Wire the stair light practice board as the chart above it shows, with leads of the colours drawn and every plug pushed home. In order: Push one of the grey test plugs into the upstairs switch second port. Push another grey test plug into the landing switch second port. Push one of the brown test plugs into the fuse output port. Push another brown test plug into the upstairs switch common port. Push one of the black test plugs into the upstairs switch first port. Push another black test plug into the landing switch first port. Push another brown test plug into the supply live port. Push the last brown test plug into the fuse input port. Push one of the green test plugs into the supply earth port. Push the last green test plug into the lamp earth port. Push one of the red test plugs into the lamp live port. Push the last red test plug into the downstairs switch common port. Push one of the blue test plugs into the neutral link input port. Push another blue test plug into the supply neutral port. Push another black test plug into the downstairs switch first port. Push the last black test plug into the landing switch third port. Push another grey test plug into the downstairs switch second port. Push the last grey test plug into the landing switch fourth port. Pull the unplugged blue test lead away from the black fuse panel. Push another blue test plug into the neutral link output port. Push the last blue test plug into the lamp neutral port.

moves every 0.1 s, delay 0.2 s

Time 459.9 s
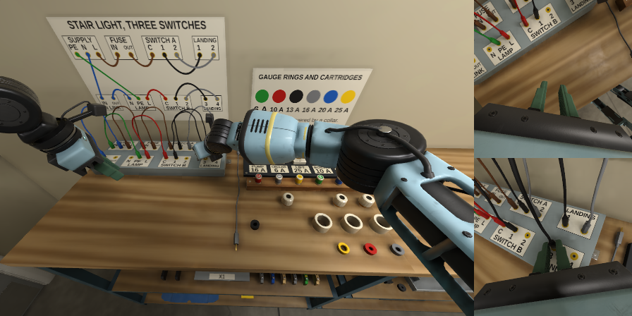C542 R468598367461574556583501556013e554542298 L421577321519596523569504428024e361525249 E500542

R500513500
R500515500
R500515500
R500517500 L499501501
R500516500
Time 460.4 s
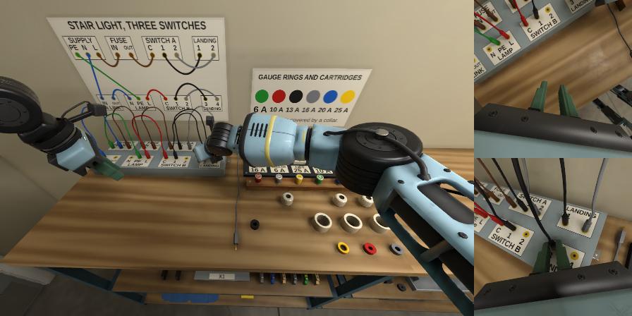C542 R468601367461573556583501556013e554544299 L421576321519595523569504428024e360525249 E500542

hold
hold
R500511500
R500507500
R500503500
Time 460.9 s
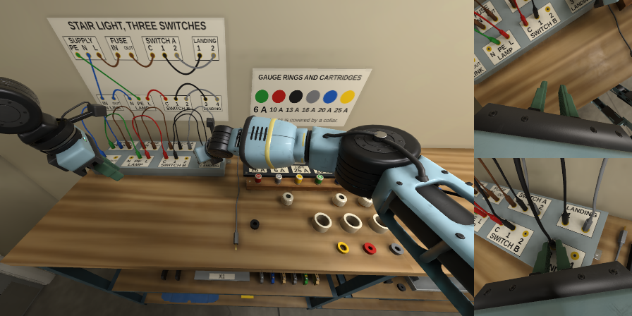C542 R468601367461572557583501556013e554545299 L421577321519595523569504428024e360525249 E500542

R500500500
R500499500
hold
hold
R500499500500500500510
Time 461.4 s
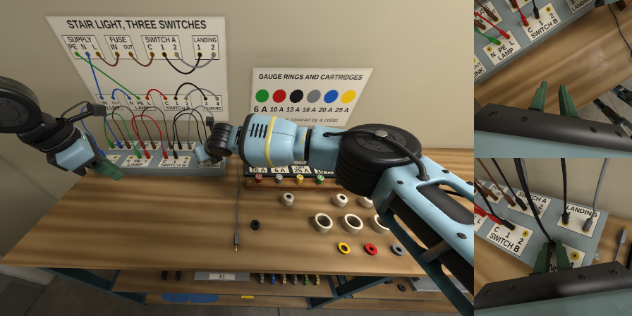C542 R468600367462574555583501556013e554544298 L421576321519595523569504428024e361525249 E500542

R500499500500500500507
hold
hold
R501499499 L502501500499499500503
R502497497 L506502499497498501500
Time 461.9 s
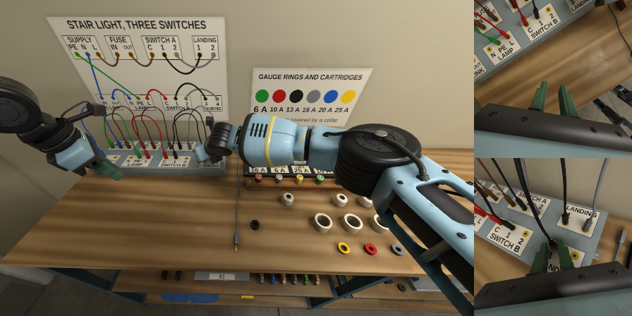C542 R468600367462574555583501556020e554544298 L421576321519595523569504428024e360525249 E500542

R504492494 L512503497495497502500
R507487491e513487500 L518505494493495503500
R511481487500500500504e518482500 L524507492490493504500
R514476483e522479499 L530508491488492505500
R519474481498499499500 L534508490487491505500
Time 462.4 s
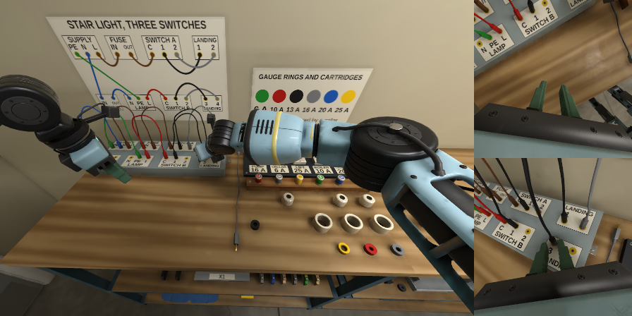C542 R471594363462574556583501556024e560539299 L428579318513598514574499433027e366521257 E500542

R526476479497498498500 L535508490486491505500
R532482476496496496500 L535508489485491506500
R538488475495495495500 L535508490486491506500
R543493475494495494500e539485489 L535508490486490506500e537494529
R546496476494495493500e539486487 L535508489486490505500e539495527
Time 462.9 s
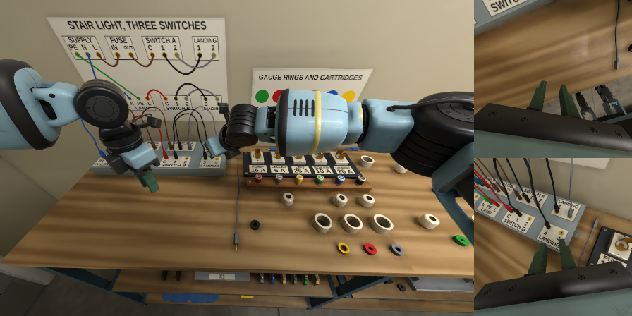C542 R485584351463578550580500560024e577530296 L447583313503599489585492448027e383515275 E500542

R546496475493494493500e539490485 L535507489486491505500e538500525
R546497475493494493500e539493484 L535506489486491505500
R547497475493494493500e537495483 L535507490486491506500
R547497475493494493500 L536506490487491506500
R547497475493494493500 L536507490487490505500
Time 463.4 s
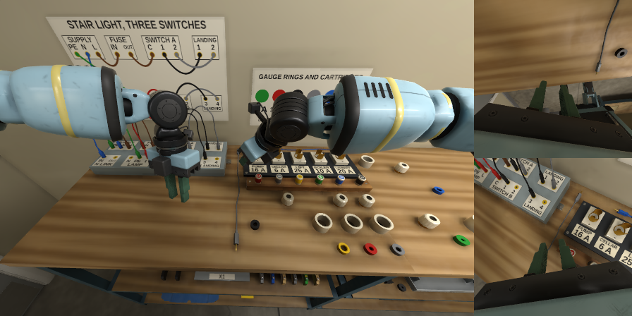C542 R510581337468587537573498568024e598524288 L466587307496593464594491466027e404516288 E500542

R547498475493494493500e534496476 L536507490486490505500
R547496475493494494500e531496475 L536506490486491505500
R547496475493495493500e531499474 L536506490486491505500
R547495475493495493500e528501474 L535506491487491505500
R547497475493494493500e526501473 L532510493488492505500
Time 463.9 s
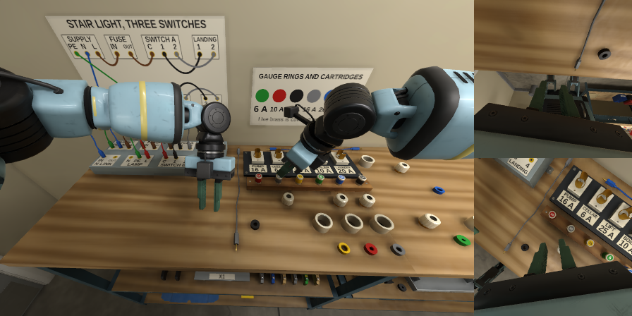C542 R535579324476594524566498575024e616523274 L485590302496580441599494486027e424523296 E500542

R543497477493494494500 L527513498490493504500e527529506
R538495481494495495500 L521516503492494503500e522531504
R529499485495496495500 L512521507495496502500
R520498490497498496500 L506520510498498501500
R511499494498499498500 L502518510
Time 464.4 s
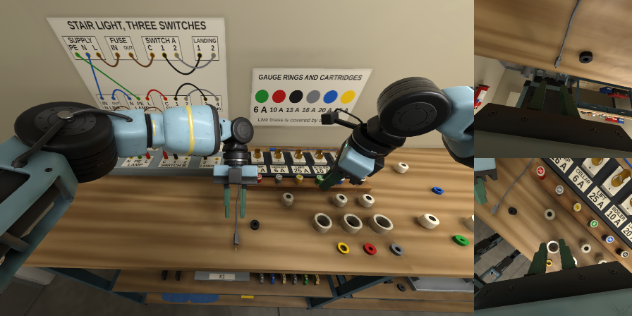C542 R556577312484598512558500581024e628524262 L498598301498569427600500498027e438538299 E500542

L500513508
R501500500 L500508505
hold
hold
hold
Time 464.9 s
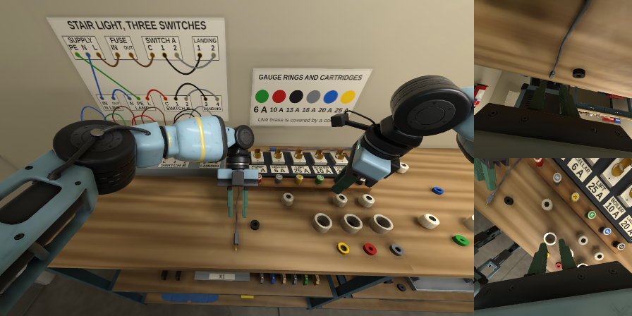C542 R559577311486598510557500582024e629525260 L499604305499568427600500499027e442543299 E500542

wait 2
L499503497
L499506492
L498511487
L498514484
L498514484
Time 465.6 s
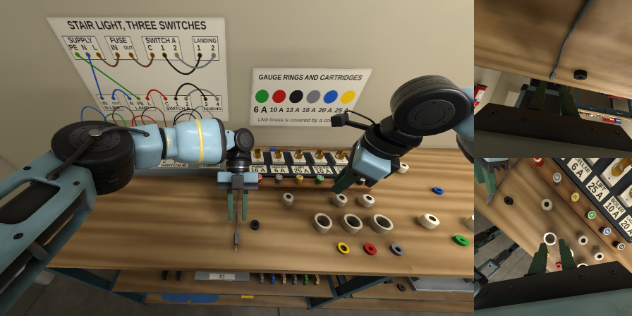C542 R559577311486598510557500582024e629525260 L499606302499568427600500498027e440544299 E500542

L499512487e496502501
L499510489e498500501
R500500500 L500508491
R498500501500498500500 L500506494
R495501504500495500500 L500505496
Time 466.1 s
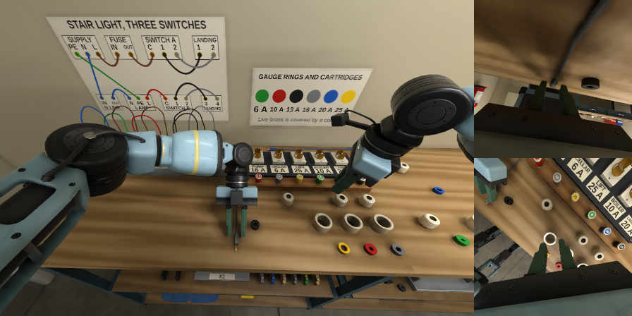C542 R559577311486598510558500582024e629525260 L498612295499568427600500498027e437544299 E500542

R492501508500492500500 L500502498
R489501511500489499500 L500501499500501500474
R485502513501485499500 L500500500
R483503515501483499500
R482503516500482499500 L500498500
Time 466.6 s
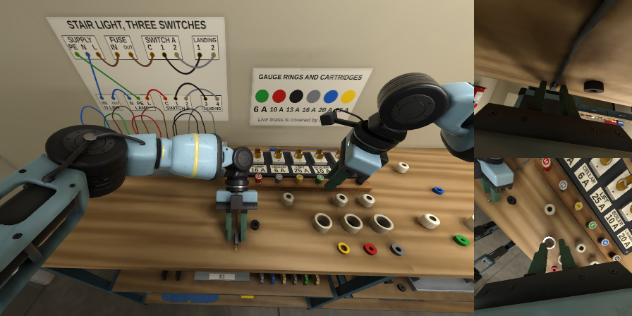C542 R554577315485599508542499591024e625524266 L498614293498568427600500498014e437545299 E500542

R482502516500481499500e481496519 L500495500
R482502516501482500500 L499489500
R482502516501482500500 L498484499
R482502515500482499500 L494481497500501500500
R483503516500482499500 L488481495499503500500
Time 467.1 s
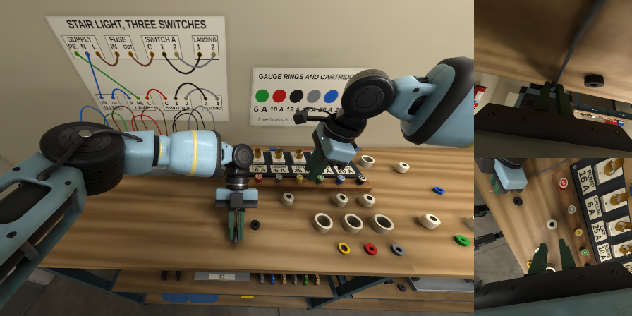C542 R545578324485599503509498600024e615523276 L498609293498569427600500498013e435543299 E500542

R483502516501482499500 L480483491499506500500
R482503516501482499500 L474487488500508500500e481485498
R482502516501482499500 L469490485500509500500e478485497
R482502516501482499500 L465492484500509500500e475487496
R483502516500481499500 L464493484499510500500e475489495
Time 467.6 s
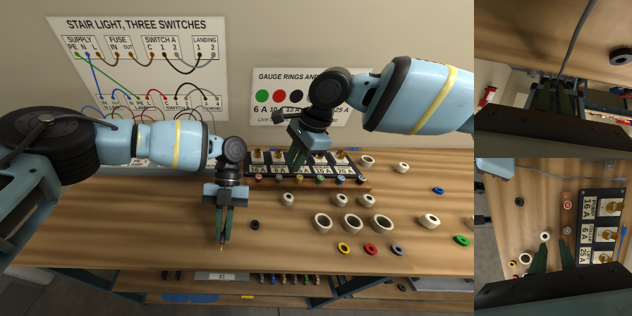C542 R535580333487599499475498597024e603525285 L486601288490568428599500486013e426535298 E500542

R483502516500481500500 L465493484499510500500
R483503516501482500500 L469494486500509500500
R483503517501482499500 L474495488500507500500
R482502517501482499500e470501511 L481496491500505500500
R482503516501482499500 L487498495500504501500
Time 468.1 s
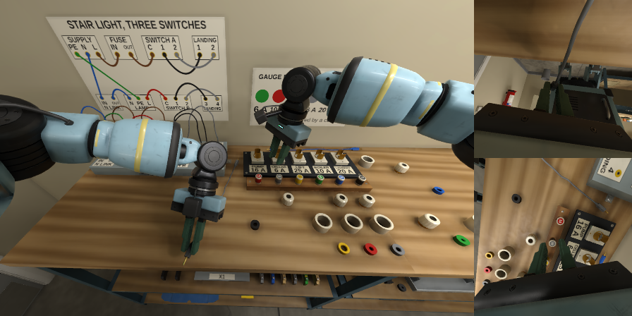C542 R526581341489599495444498583024e589528292 L469598280479568430596500471013e413531295 E500542

R483502516501482499500 L494499498
R484502517500482499500
R483502517501482499500
R482503517501482499500
R482502517501482499500
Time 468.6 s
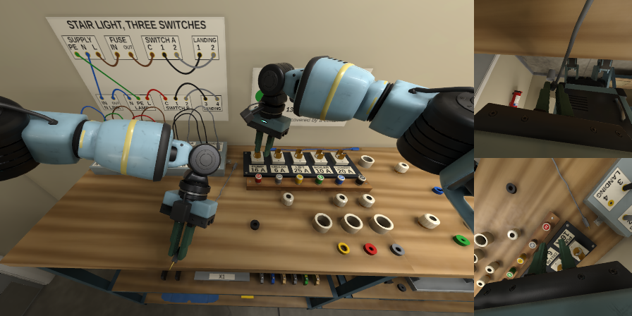C542 R516582350493599492419499559024e571530297 L465597279476568431594501467013e411530294 E500542

R483502516500482499500
R485502514501484499500
R488502512501486500500
R492501509501490500500
R495501506500494500500
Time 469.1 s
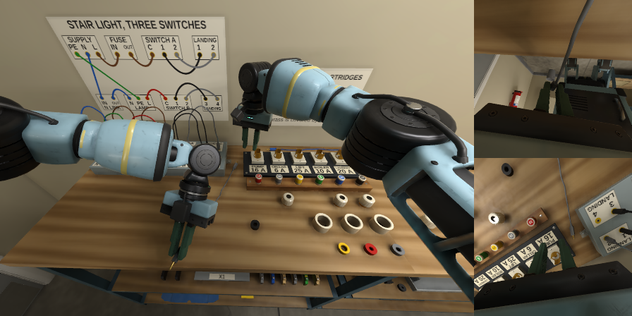C542 R508583358497600491405500532024e550533297 L466597279476568431594501467013e411530294 E500542

R497500503
hold
R500500501
hold
hold
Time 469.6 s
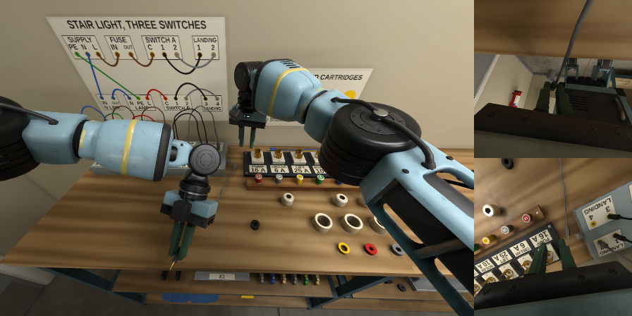C542 R507583360497600491404500527024e543534296 L466597279476568431594501467013e411530294 E500542

R499501500502500499500 L500500500502500499500
R498502499505500498500 L500500501504500498500
R496503498508500497500 L501501501508500497500
R495504498511501497500e523491503 L501501502511500496500e491487496
R493506498514501496500e521488501 L501501503514500495500
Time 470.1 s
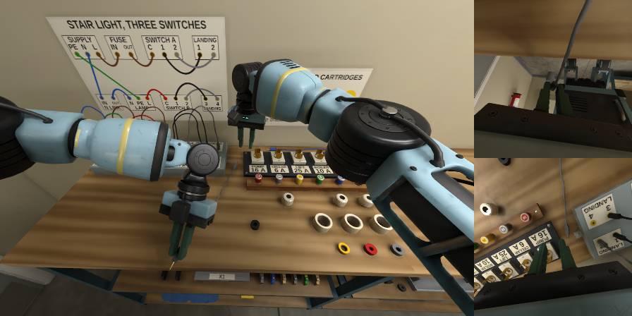C542 R506584359500600498404501527024e549533297 L466598279477573435594500467013e409528294 E500542

R491506497516501495500 L501501503517499494500
R490507497517502495500 L501501503518500494500
R490506497517502495500 L501500504517500494500
R491506497517501495500 L501500505517500494500
R491505497517501495500 L501500504518500494500
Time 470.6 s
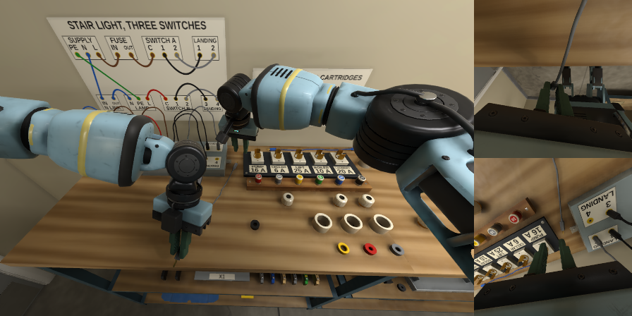C542 R501588358510596527405501530024e557528297 L466598281486591460595500467013e403521289 E500542

R491505497517501495500 L501500504518499494500e490484489
R490505496517501495500e489490497 L501500504517499494500
R491505497517502495500 L501499504515500495500
R491506497516502495500 L501499503512500496500
R492512497514501495500 L501499502509500497500
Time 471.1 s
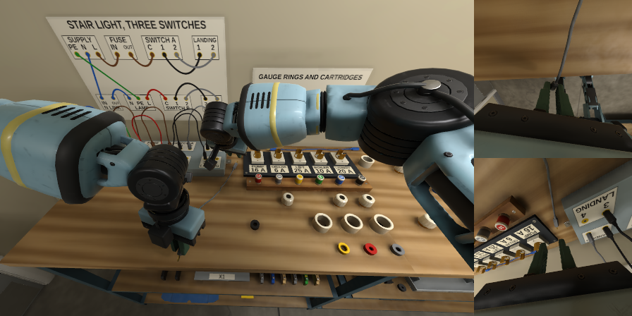C542 R496590357519581555405500532024e553524296 L467598283497599490595500468013e397514284 E500542

R494517497511500496500 L501499502506500498500
R496521498507500498500
R498521499504501499500
R499519500 L500500500500500500500
R500513500501500500500
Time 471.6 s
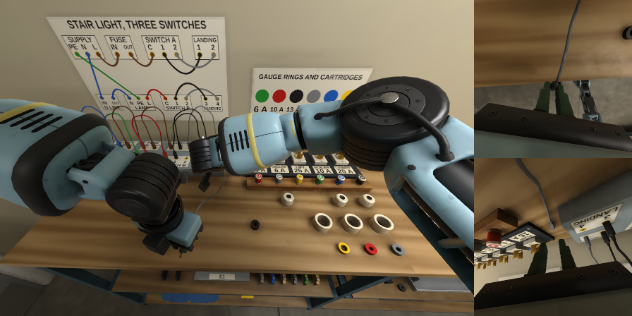C542 R493599355525569568406500534024e546528296 L467597284500600500595500468013e396512283 E500542

R500507500
hold
hold
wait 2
R501504503500500500496
R503508508
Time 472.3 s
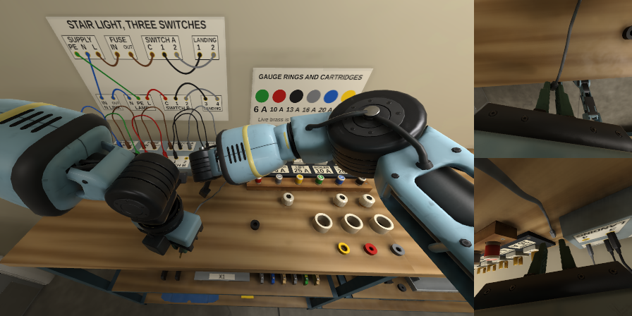C542 R493603355525568569406500534024e545531296 L467597284500600500595500468013e396512283 E500542

R504514513
R505517517
R504517516
R507519516e500522502
R508522516e501523502
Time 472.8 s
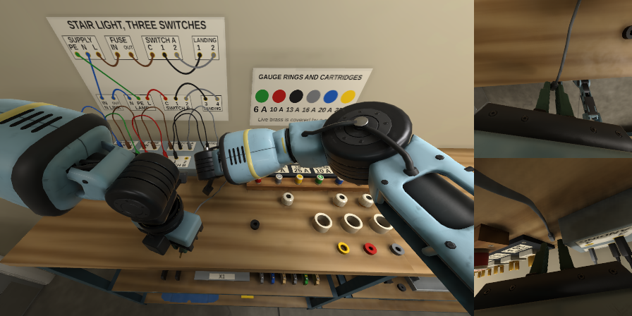C542 R494607362523568570406499533019e545536298 L467597284500600500595500468013e396513284 E500542

R509524516 L500502505
hold
R500504505499500500500
hold
hold
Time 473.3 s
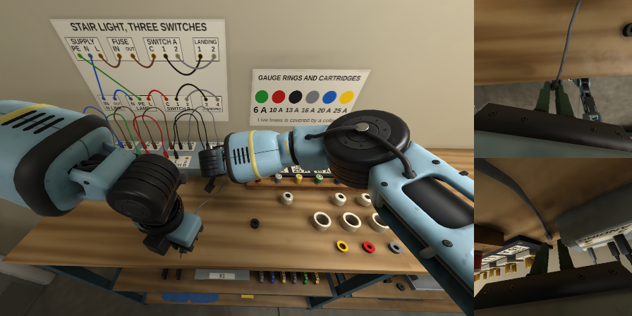C542 R494607363519569570405495531019e548538298 L467598284500600500595500468013e396513284 E500542

hold
hold
L500501501
R501503499500500499503
R503501499
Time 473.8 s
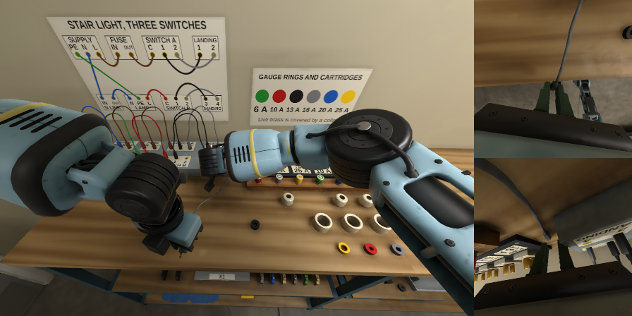C542 R494607363520569570405496532020e547538297 L467598284500600500595500468013e396512283 E500542

R503499498499498499500
R505496495498494498500
R505493491497489498500
R505493488496485498500
R504495488496484498500
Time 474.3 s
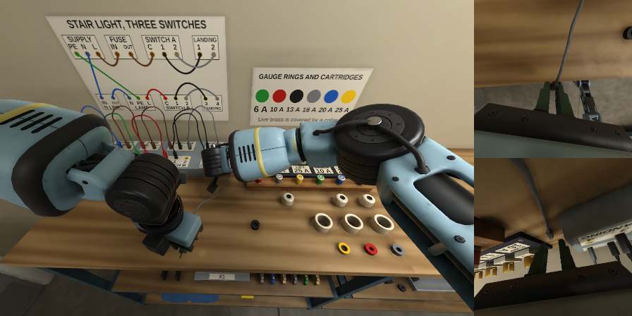C542 R495606361515570570403498523023e552535298 L467598284500600500595500468013e396512283 E500542

R503498490497487498500
R502499492498491499500
R501499496499495500500
hold
hold
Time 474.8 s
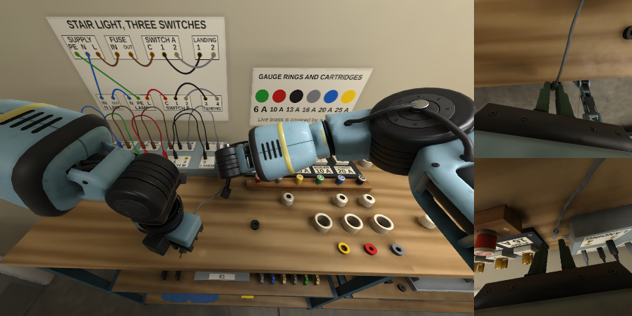C542 R497604356503573569400501502023e561530298 L467598284500600500595500468013e396512283 E500542

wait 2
R500504503
R499508506500499499500
R499513510e493508501
R498516513499499500500e492510501
R499515513
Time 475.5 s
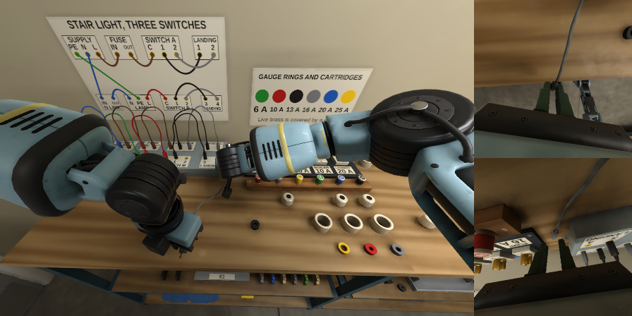C542 R497606358503573569400502502023e560532298 L467598284500600500595500468013e396512283 E500542

R500513511
R500509508
R501507505
R500502503
R500501502501500500477
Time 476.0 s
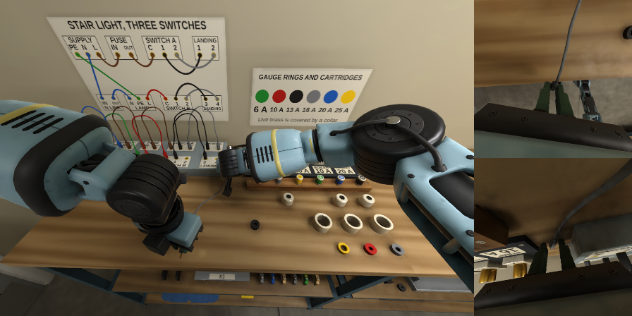C542 R496613364502573568400502501023e557537298 L467598284500600500595500468013e396513283 E500542

hold
R500501500500500500500
hold
hold
R499498499
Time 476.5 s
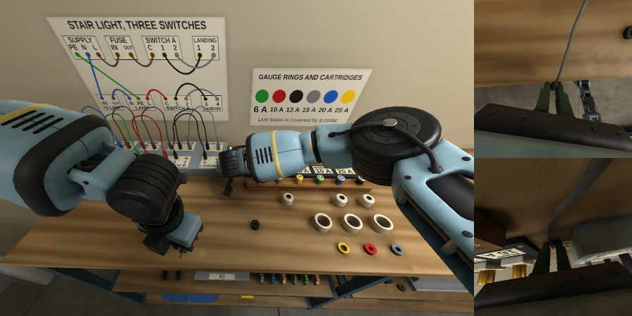C542 R496613365502573569400502501013e557537298 L467598284500600500595500468013e396513283 E500542

R499494498
R499487498
R499484497
R499486498
R499490499
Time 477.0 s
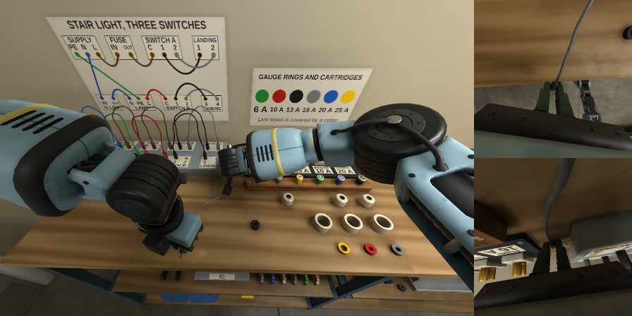C542 R496609364502573568400502501013e558534298 L467598284500600500595500468013e396513283 E500542

R499495499
R500498500
hold
hold
R500495498 L500498502
